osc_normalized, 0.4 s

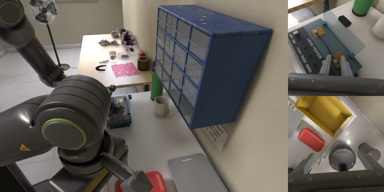R 597 69 1118, 0 0 -100, 0 -100 0, 110. L 268 512 856, -7 67 -74, 100 9 -1, 22. Camera 739 -18 1454, -42 70 -58, 85 52 1

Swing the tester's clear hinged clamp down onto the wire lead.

[0.001, -0.002, -0.001, 0.000, 0.000, 0.000, -1.00, -0.004, -0.010, 0.068, -0.099, -0.116, 0.125, 0.59]
